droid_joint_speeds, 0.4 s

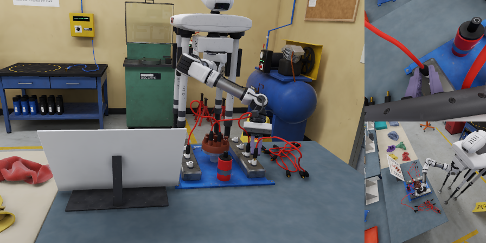R joints 40 103 -109 107 52 -70 101, 853 40 108, 64 -22 -74, -34 -94 -1, 15. Torso joints 671. Base. Camera 1870 -416 605, -93 14 -33, 14 99 4

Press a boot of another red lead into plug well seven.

[0.00, 0.00, -0.01, 0.00, -0.01, 0.01, 0.01, 1.00, 0.000, 0.000, 0.000, 0.000]
